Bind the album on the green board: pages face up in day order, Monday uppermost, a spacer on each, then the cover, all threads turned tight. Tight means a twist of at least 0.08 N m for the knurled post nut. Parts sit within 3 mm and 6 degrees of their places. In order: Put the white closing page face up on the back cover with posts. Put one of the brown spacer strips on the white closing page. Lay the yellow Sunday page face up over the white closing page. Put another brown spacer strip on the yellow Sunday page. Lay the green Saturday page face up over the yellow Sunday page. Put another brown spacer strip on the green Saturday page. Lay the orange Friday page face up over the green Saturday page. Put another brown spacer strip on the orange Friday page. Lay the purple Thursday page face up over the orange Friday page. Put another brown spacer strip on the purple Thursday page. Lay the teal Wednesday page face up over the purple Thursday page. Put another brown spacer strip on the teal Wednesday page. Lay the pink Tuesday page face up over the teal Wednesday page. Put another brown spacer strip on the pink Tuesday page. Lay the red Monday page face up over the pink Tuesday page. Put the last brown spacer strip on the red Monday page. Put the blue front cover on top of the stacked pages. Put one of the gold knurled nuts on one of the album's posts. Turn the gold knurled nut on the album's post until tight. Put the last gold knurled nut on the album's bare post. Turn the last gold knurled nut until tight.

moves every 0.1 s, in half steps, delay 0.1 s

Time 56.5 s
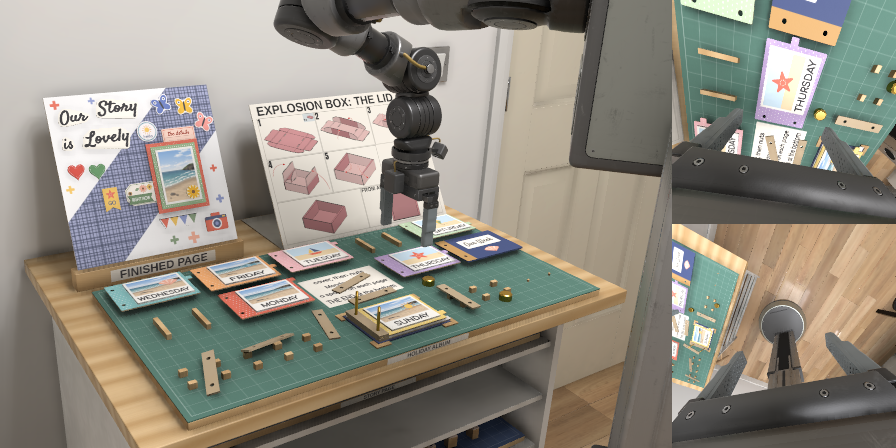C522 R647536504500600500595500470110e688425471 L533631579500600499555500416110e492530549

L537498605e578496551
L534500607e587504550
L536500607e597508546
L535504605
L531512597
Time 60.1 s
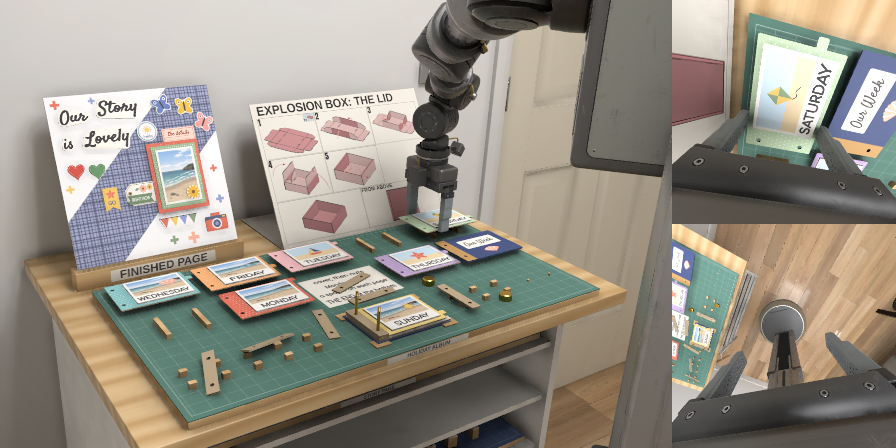C522 R647536504500600500595500470110e688425471 L547639618499600500554500416093e537539564

L483446438
L476464415
L472482399
L469496390
L470502386
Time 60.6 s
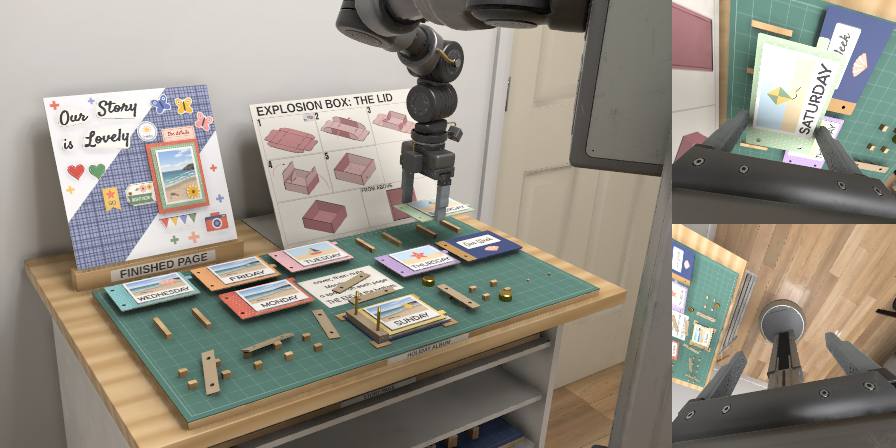C522 R647536504500600500595500470110e688425471 L541630597500600501554501416093e506530558

L470504386
L469502388
L469502388
L469502388
L469500390
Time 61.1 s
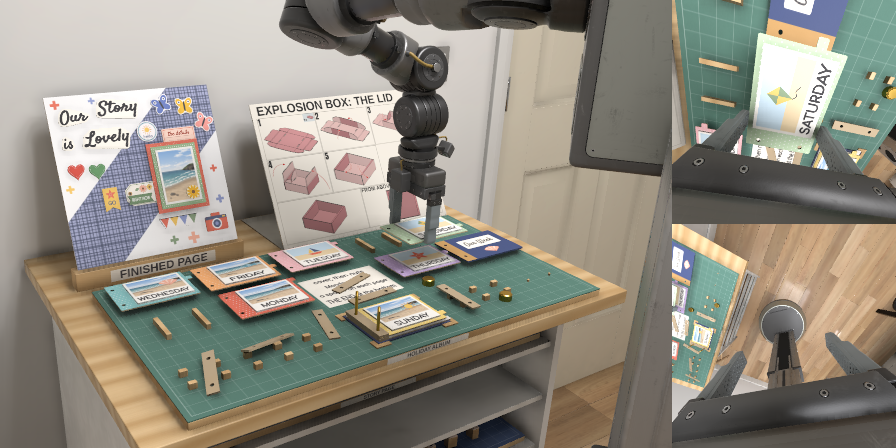C522 R647536504500600500595500470110e688425471 L533630569500600501554501416093e487530545

L469500390
L469502388
L471502391
L471500391
L470500393
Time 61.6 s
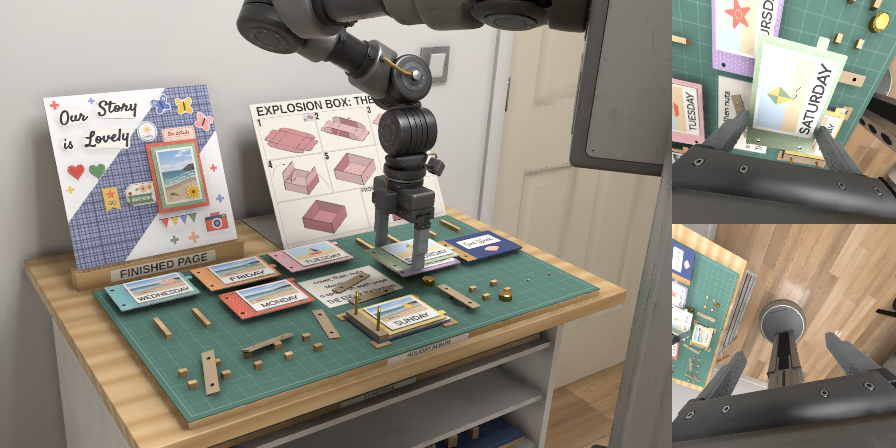C522 R647536504500600500595500470110e688425471 L525631541500600500554500416093e474529532

L470502399
L476504409
L481508432
L488514457
L494516479
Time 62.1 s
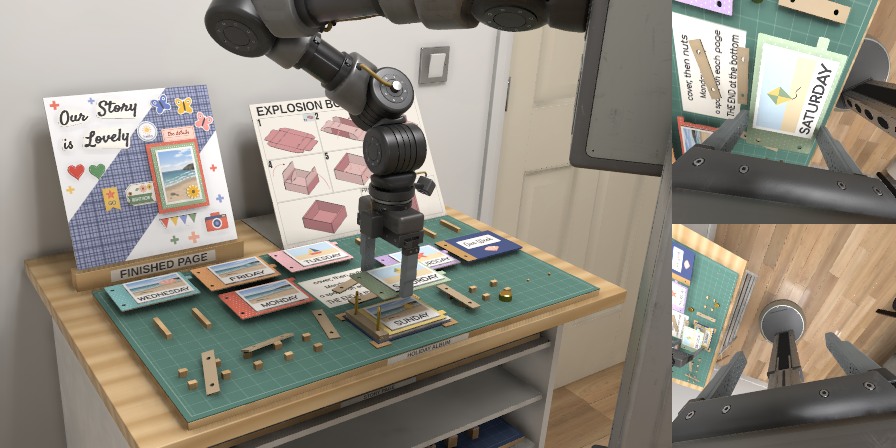C522 R647536504500600500595500470110e688425471 L519632522500600500554500416093e466528522

L498514493
hold
L502502501
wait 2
L500500500
L500502500
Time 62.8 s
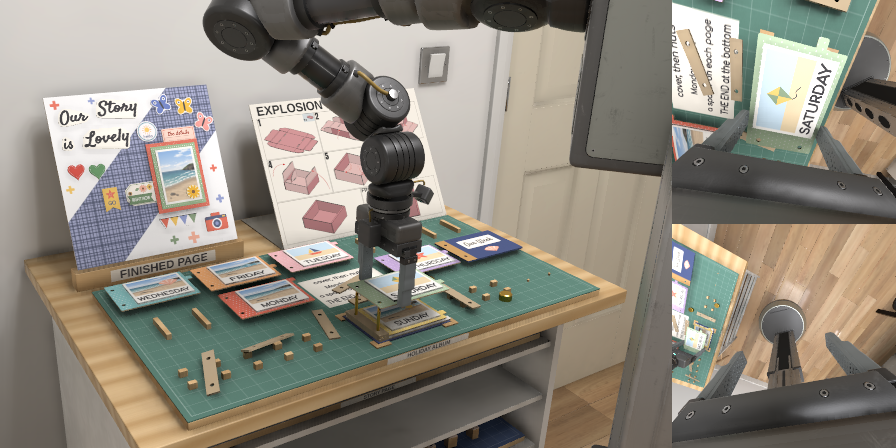C522 R647536504500600500595500470110e688425471 L519634521500600500554500416093e466529521

L500504500
L500506500
L500510500
L500514500
L502520501
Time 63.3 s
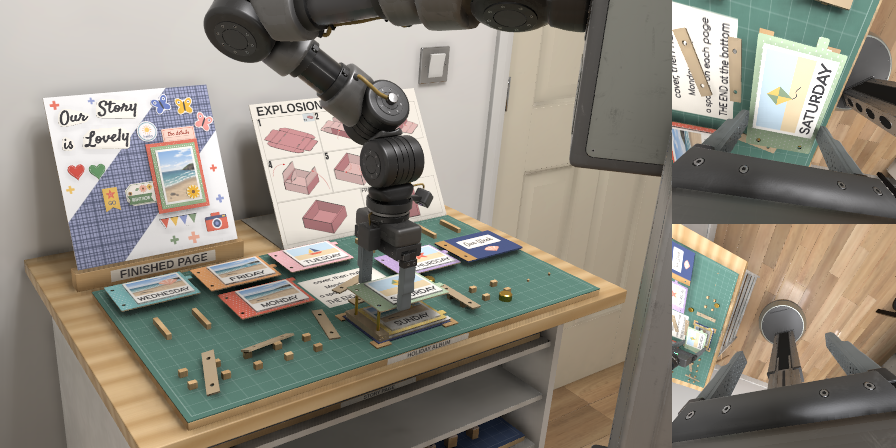C522 R647536504500600500595500470110e688425471 L519636521500600500554500416093e467530522

L500524500e508510509
L501530498e509512511
L500530500
L500528500
L500522500
